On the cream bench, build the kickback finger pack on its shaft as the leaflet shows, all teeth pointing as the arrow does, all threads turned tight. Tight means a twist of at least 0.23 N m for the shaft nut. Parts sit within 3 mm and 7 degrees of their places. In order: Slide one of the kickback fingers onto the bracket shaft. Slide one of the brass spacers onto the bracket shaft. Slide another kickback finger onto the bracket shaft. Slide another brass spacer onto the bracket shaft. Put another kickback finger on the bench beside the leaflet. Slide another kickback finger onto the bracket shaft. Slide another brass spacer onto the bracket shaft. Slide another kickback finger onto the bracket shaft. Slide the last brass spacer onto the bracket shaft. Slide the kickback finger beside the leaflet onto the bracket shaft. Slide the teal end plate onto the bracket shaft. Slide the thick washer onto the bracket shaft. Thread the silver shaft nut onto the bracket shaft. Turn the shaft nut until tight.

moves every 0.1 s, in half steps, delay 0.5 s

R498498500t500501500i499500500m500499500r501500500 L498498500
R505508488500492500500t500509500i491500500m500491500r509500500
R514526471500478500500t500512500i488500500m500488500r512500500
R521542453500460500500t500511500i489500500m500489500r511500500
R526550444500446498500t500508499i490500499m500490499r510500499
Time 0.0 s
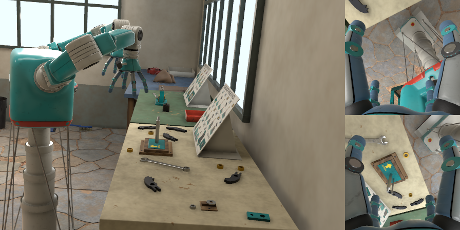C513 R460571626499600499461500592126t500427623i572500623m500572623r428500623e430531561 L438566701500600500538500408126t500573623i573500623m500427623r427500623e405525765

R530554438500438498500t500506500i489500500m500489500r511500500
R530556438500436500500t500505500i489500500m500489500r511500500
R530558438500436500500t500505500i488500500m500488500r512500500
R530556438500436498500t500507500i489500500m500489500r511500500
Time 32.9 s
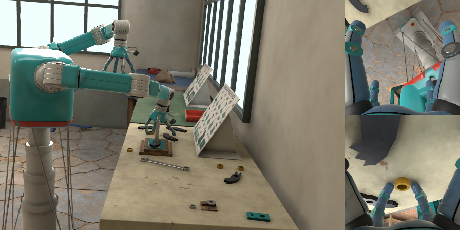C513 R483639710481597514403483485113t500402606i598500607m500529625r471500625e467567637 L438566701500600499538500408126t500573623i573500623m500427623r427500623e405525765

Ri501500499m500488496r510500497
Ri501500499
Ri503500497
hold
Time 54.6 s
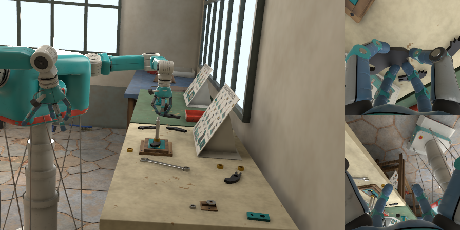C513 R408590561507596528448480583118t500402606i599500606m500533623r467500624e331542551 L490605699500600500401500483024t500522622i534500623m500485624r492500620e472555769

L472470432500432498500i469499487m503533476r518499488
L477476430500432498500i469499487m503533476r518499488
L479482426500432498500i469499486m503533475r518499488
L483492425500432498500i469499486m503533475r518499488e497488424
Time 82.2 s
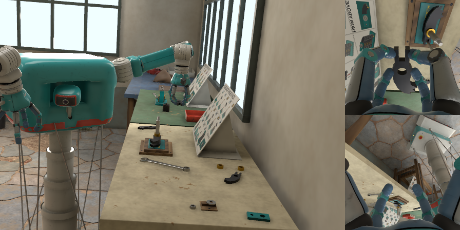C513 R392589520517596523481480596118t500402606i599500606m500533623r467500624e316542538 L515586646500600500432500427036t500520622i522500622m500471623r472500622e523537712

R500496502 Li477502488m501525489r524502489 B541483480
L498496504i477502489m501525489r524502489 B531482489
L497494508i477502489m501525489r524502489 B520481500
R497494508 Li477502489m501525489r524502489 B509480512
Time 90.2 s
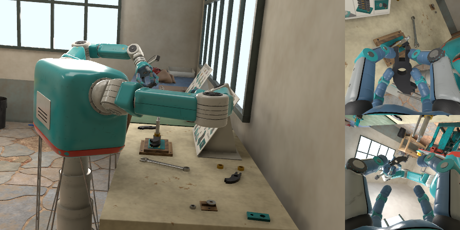C513 R516581635446528579417464457065t500461624i539500623m500539623r462500623e531565521 L480573691546553429519416450036t500520622i522500622m500471623r472500622e387551750

L550486443476500472500i477505488m501524489r524505489
L545486449481500479500i477505488m501524489r524505489
L539488458487500485500i477505488m501524489r524505489
L522490477493500491500i477505488m501524489r524505489
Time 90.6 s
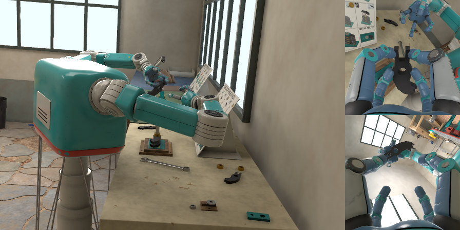C513 R506579643446504584420466450066t500460623i539500623m500540623r461500623e531579525 L492570680552527419498406467036t500520622i522500622m500471623r472500622e399564750

Li477505488m501524489r524505489
L498496500t500484492i477505488m501524489r524505489
Li477505488m501524489r524505489
R498498502 Li477505488m501524489r524505489
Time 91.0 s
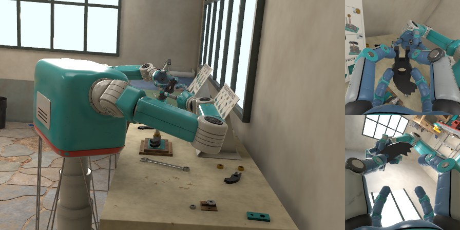C513 R504578644446500584421467449066t500460623i539500623m500540623r460500623e531581526 L503567669554504416480403482036t500520622i522500622m500471623r472500622e411576746

R485508519502500500500 Lt500483491i477505488m501524489r524505489
R472516536 Li477505488m501524489r524505489
R467518546502500500500 Li477505488m501524489r524505489
R467514548 Li477505488m501524489r524505489
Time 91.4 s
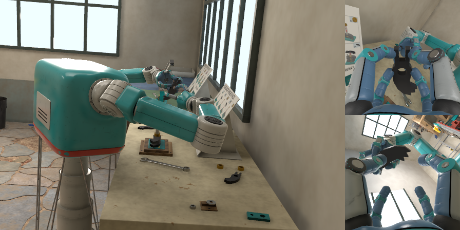C513 R504579644446500584421467449066t500460623i539500623m500540623r460500623e531581526 L505566667554501416478404485036t500520622i522500622m500471623r472500622e413578745

R469508540502500500500 Lt500484492i477505488m501523489r524505489
R478500529 Li477505488m501523489r524505489
R489496515 Li477505488m501523489r524505489
R496496504 Li477505488m501523490r524505489
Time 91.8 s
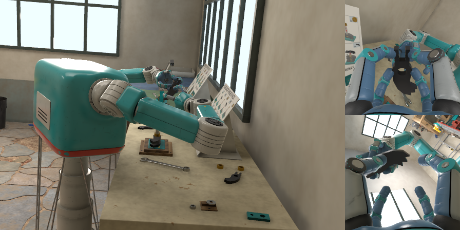C513 R501581649446499584421467449066t500460623i539500623m500540623r460500623e532584533 L505566667554501416478404485036t500520622i522500622m500471623r472500622e413577745

Li477505488m501523490r524505489
Lt500483491i477505488m501523490r524505489
Rt500504500i496500500m500496500r504500500 Li477505488m501523490r524505489
R498494500t500505500i495500500m500495500r505500500 Li477505488m501523490r524505489
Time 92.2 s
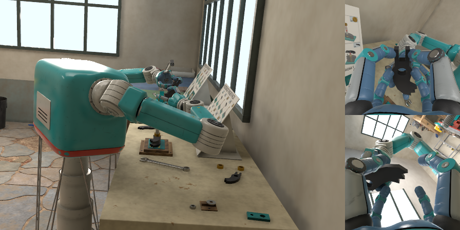C513 R495583657446498584421467448066t500460623i539500623m500540623r460500623e534586540 L505566667554501416478404485036t500520622i522500622m500471622r472500622e413577745

R500492500t500505500i495500500r505500500 Lt500484492i477505488m501523490r524505489
R500490500t500505500i495500500m500495500r506500500 Li477505488m501523490r524505489
R500490500t500505500i495500500m500495500r506500500 Li477505488m501523490r524505489
R500492500t500505500i495500500m500495500r506500500 Lt500483491i477505488m501523490r523506489
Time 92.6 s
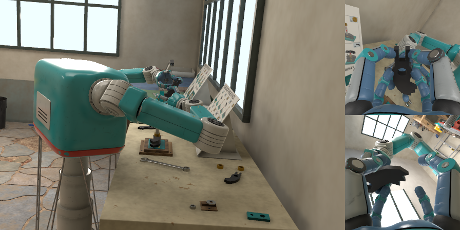C513 R495583657446498584421467449066t500460623i539500623m500540623r461500623e534585540 L505566667554501416478404485036t500520622i522500622m500471622r472500622e412577745

R500492500t500500499i495500500m500495500r506500500 Li477505488m501523490r524506489
Rt500499500i495500500m500495500r506500500 Li477505488m501523490r524506489
R498494500i495500500m500495500r506500500 Li477506488m501523490r524506489
Ri495500500m500495500r506500500 Li477506488m501523490r523506489
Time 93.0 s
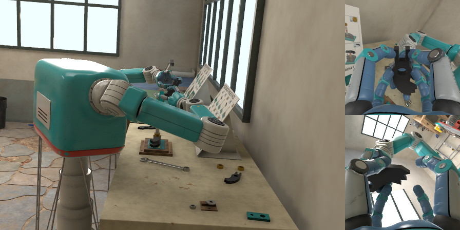C513 R496582658446498584421467449054t500467623i534500623m500534623r467500623e534584540 L505566667554501416478404485036t500520622i522500622m500471622r472500622e413577745

Ri495500500m500495500r506500500 Li477506488m501523490r523506489
R498496498i495500500m500495500r507500499 Li477506488m501523490r523506489
Ri495500500m500495500r507500499 Li477506488m501523491r523506490
Ri499500500m500495500r507500499 Li477506488m501523491r523506490
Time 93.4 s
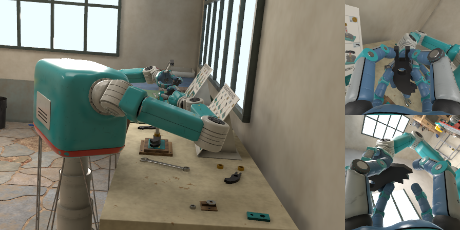C513 R496581658446498584421467449049t500466623i528500623m500528623r473500624e534584541 L505566667554501416478404485036t500520622i522500622m500471622r472500622e413577745

Rm500495500r507500499 Li477506488m501523491r523506490
Ri500500499m500495500r507500499 Li477506487m501523490r523506489
Rm500495500r508500499 Li477506488m501523490r523506489
Rm500495500r508500499 Li477506488m501523491r523506490
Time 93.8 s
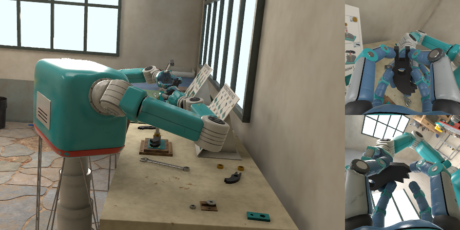C513 R496581658446498584421467449044t500466624i523500623m500523623r478500624e534584541 L505566667554501416478404485036t500520622i522500622m500471622r472500622e412577745

Rm500495500r509500499 Li477506488m501523491r523506490
Rm500495500r509500498 Lt500484492i477506488m501523491r523506490
Ri499500500m500494500r510500498 Li477506488m501523490r523506490
Rm500494500r505500497 Li477506488m502523490r523506490
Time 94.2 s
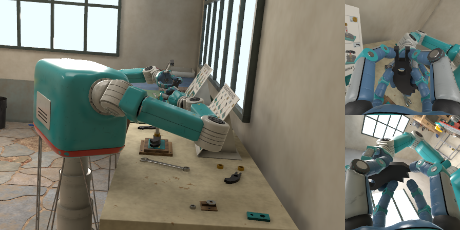C513 R496581658446498584421467448039t500465624i524500623m500517623r481500625e534584540 L505566667554501416478404485036t500520622i522500622m500471622r472500622e412577745

Ri499500500m500494500 Li477506488m502523490r523506490
Rt500508498i492500497m500493496r514500494 Lt500488494i482502491m501518493r518502493
Rt500517495i480500491m500482488r526500486 Lt500496498i494502497m500506498r506502498
Rt500524491i471500484m500474479r535500477 Lt500501500i501500500m500499500r499500500
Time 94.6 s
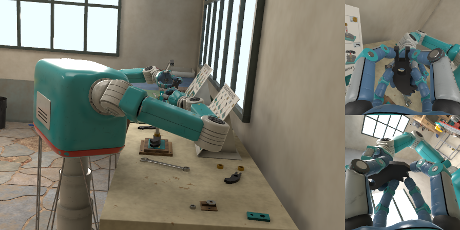C513 R496581658446498584421467448034t500464624i524500623m500512623r484500626e534584540 L505566667554501416478404485036t500520622i522500622m500471622r472500622e412577745

Rt500525490i470500483m500473478r536500474 Lt500502500i502500500m500498500r498500500
Rm500475480 Lt500503500i503500500m500497500r497500500
Ri473500485 Lt500504500i503500500m500497500r496500500
Rt500507498i484500491m500484489r528500480 Lt500513500i510500500m500492500r492500500
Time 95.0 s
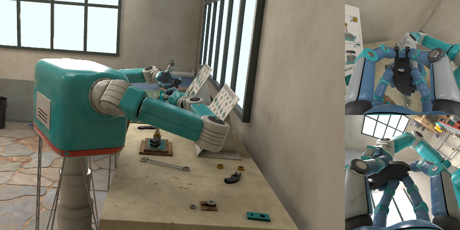C513 R496581658446498584421467448031t500465624i524500623m500509624r484500625e534584540 L505566667554501416478404484036t500520622i522500622m500470622r472500622e412577745

Rt500506498i488500494m500493497r519500486 Li510500500m500491500r494500500
Rt500493506i509500507m500515512r495500505 Lt500508500m500496500r498500500
Rt500496505i506500506m500513511r498500504 Lm500502500r500500501
Rt500498504i504500505 Lm500505500
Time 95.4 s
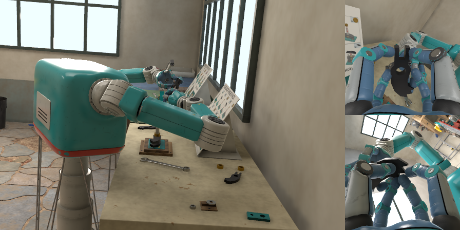C513 R495581657446498584421467448000t500483617i508500616m500492612r499500619e534584540 L506566668555501416478404484044t500523623i525500623m500466623r469500622e413577745

Rt500503501i499500502m500511508r501500500
Rt500506500i496500501
Rt500507500i495500500r506500497
R500498496t500506500i494500500 L496498502
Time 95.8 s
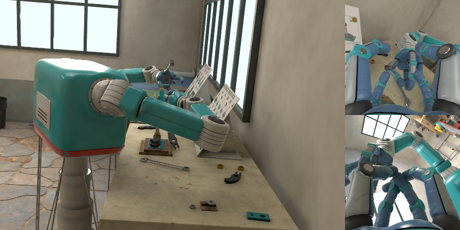C513 R496581658446498584421467449000t500480621i510500620m500491614r497500622e534584541 L505566667554501416478404485062t500535623i535500623m500459623r464500622e413577745

R507498486t500506500i493500499 L487498515
R514498475498500498500t500506500i492500499 L476496530
R516498465490502493500t500507499 L465496546506500502500
R514498463483502489500t500507499 L458498553512500507500
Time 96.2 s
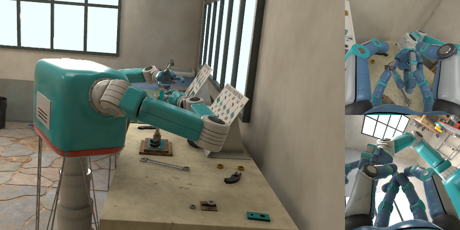C513 R496581658446498584421467448002t500482624i512500624m500497620r491500626e534584541 L505566667554501416478404485058t500535623i536500623m500463623r464500623e412577745

R504500470477500484500t500508499i493500497 L459500545519502515500
R491502479473500482500t500507497i491500495m500502501r509500495 L464504534527502520500
R485504487469500480500t500507496i487500493m500498499r513500493 L466506528531500522500e467420510
R481504491469500480500i488500494r512500494 L464506526531498522500
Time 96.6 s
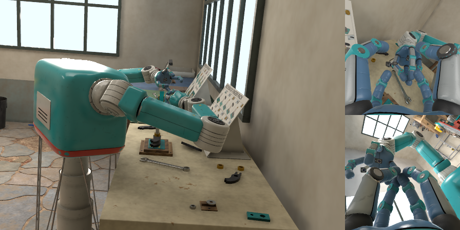C513 R498581654446500584420467449000t500488624i510500626m500498621r491500626e534581535 L502566672554502416479404484058t500535623i536500623m500464623r464500623e406577747

R478504495469500482500i488500494m500498499r512500494 L464506526531498522500
R476504496469500482500m500499499 L464508524531500522500
R476504498469500480500t500506497 L464510522531500522500
R476504498469500480500t500505497 L464510522531500522500
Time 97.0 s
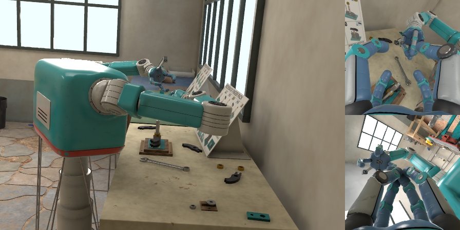C513 R499582649448521583416469455000t500491625i509500626m500500621r491500626e535561533 L494568681552521418489406469058t500535623i536500623m500464623r464500623e397564750

R476504500469500480500e466392554 L464510522531498522500e486454493
R476504500469502480500m500499499e460396559 L465510520531498520500e489458491
R476504502469502480500e456408561 L465510520531498520500e492464493
R474504502469500480500e452420563 L465512520531498522500
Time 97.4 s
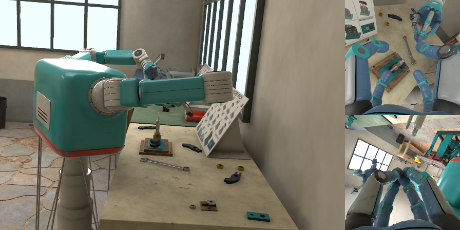C513 R494585647452547575412471462000t500491624i509500626m500500621r491500626e533538539 L486571686547548426505415448058t500535623i536500623m500464623r464500623e392551750

R476504502469500480500t500504497m500500499e448428565 L465512518531498522500
R476504502469500482500m500500499e446438565 L465512518531500522500
R474506502469500482500m500499500e445446567 L465512518531500520500
R474506502469500480500t500504498m500500501e443456566 L465512518531498520500
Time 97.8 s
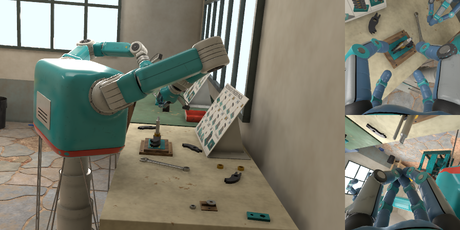C513 R490587647462569561408477468000t500491624i509500626m500500620r491500626e525517551 L479574691539570440518430430058t500535623i536500623m500464623r464500623e390542748

R474506502469500480500 L465512518531498520500
R474506502469500480500 L465514516531498522500
R474506504469500480500t500504498 L465514516531498522500
R474506504469500482500 L465514518531498520500
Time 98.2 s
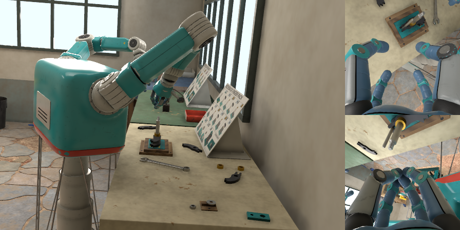C513 R485589647473586543405484473000t500491623i509500626m500500620r491500626e513503565 L471578696527587458528452417058t500535623i536500623m500464623r464500623e390537747

R472508504471500482500m500501500 L463514520529498518500
R472508504473500482500 L465514518523498516500
R480504503483500489500 L477506511513498509500
Rt500503498
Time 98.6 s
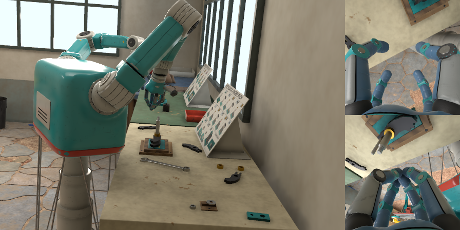C513 R481591647487597522403493476000t500491623i509500626m500500620r491500626e501497579 L463582701513597480536477410058t500535623i536500623m500464623r464500623e393534745

hold
hold
hold
hold
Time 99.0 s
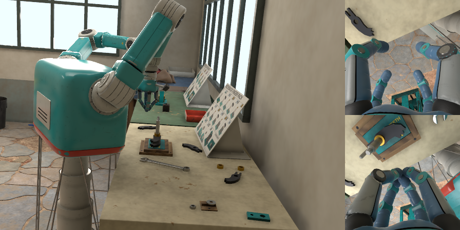C513 R475594647500600502403501476000t500491623i509500626m500500620r491500626e491496590 L456585705501600499539499408058t500535623i536500623m500464623r464500623e394532745

R513482489500502500500t500500499i492500495m500505501r508500495
R528468478500504500500t500486502i508500499m500520505r492500499
R551482459500506500500t500474501i525500498m500537504r475500498 L498498498
R572506443500508500500t500474500i526500498m500539503r474500498
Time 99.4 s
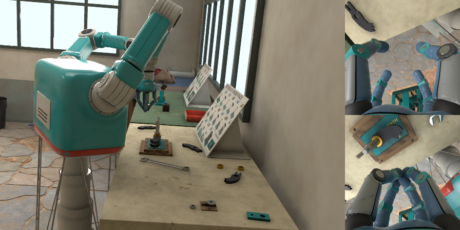C513 R475594647500600501403501477000t500491623i509500626m500500620r491500626e491496590 L456585705500600500539500408058t500535623i536500623m500464623r464500623e394532745

R582520435500510500500t500480499i525500499r475500499
R584526435500512500500
R584530435500512500500m500505500
R584530435500512500500t500499500m500501500
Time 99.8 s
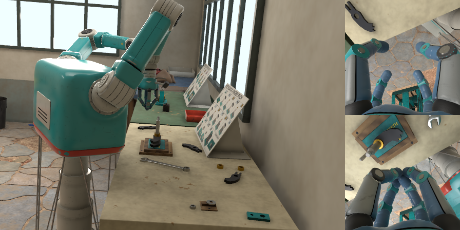C513 R479590644501600501402501479012t500484624i511500625m500509622r489500625e494494584 L456585705500600500539499408058t500535623i536500623m500464623r464500623e394532745

R584532435500512500500e554532439
R582534435498512500500m500499500e567550428
R582536435498512500500t500501500e567564420
R584534435500512498500e560572416
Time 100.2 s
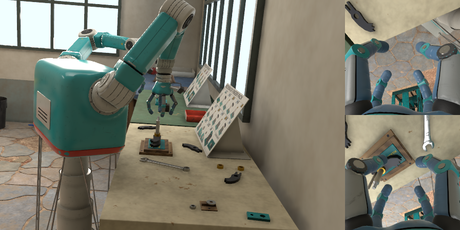C513 R497595631500600501401500486068t500459624i538500624m500541623r462500624e504497571 L455585705500600500539499408058t500535623i536500623m500464623r464500623e394532745

R584534435500512498500m500499500e548572415
R582534435500512498500m500499500e535568424
R582536435498512500500e524562433
R582536435498512500500
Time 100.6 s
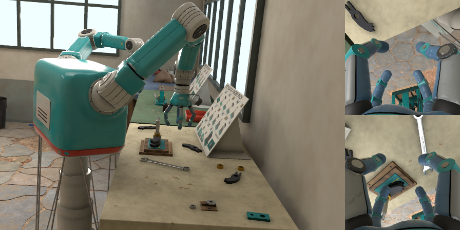C513 R516603617499600500400499495069t500459624i540500623m500541623r460500624e517507556 L455585705500600500539499408058t500535623i536500623m500464623r464500623e394532745

R582536437500512498500e509546451
R582534437500512498500e509544458
R578534439500510500500
R570530445500508500500
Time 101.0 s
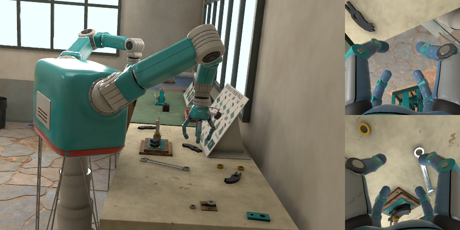C513 R534611603500600501400500504068t500460624i540500623m500540623r460500624e526521539 L455585705500600500539499408058t500535623i536500623m500464623r464500623e394532745

R557524454500506498500
R544518465500504498500
R523510482
R506500494
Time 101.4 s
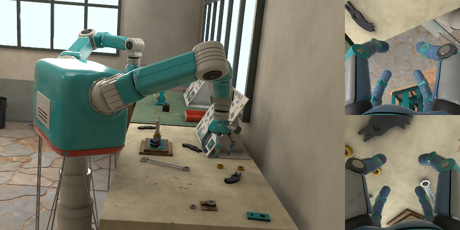C513 R552619590500600500401500513067t500460624i540500623m500540623r460500624e527531530 L455585705500600500539499408058t500535623i536500623m500464623r464500623e394532745

R500496500
hold
R496498500500502500500
R484496497500504500500
